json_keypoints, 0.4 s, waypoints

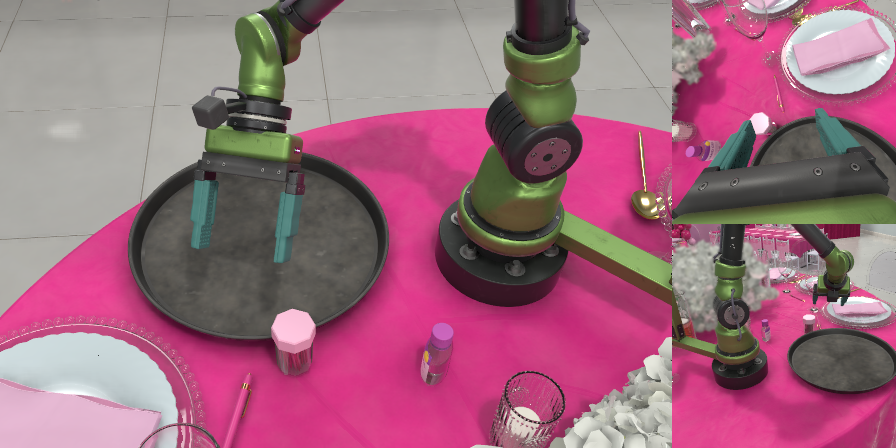R 301 -173 914, 58 32 -75, 41 -91 -8, 84. Camera 638 221 1475, -55 -43 -72, -64 77 2
{"arm": {"points": [231.6, -212.0, 1003.5, 279.9, -125.7, 917.9, 322.1, -220.4, 909.4]}}

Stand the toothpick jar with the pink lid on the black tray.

{"arm": {"points": [236.7, -142.9, 949.7, 264.8, -61.3, 851.5, 322.7, -147.6, 851.3]}}
